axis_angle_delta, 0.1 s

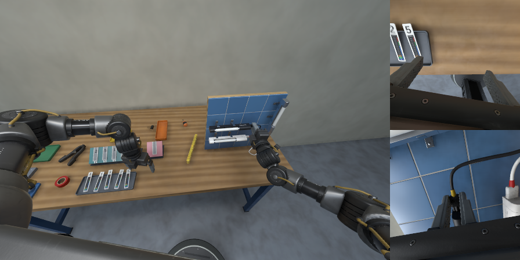R 714 -239 245, 99 14 -1, -1 1 -100, 17. L 441 329 132, 0 0 -100, 0 -100 0, 110. Base. Camera 131 11 764, 70 9 -71, 13 -99 0

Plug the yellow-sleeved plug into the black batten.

right position: 0.0 0.2 0.0; gripper: 0.0
left position: 0.0 0.0 0.0
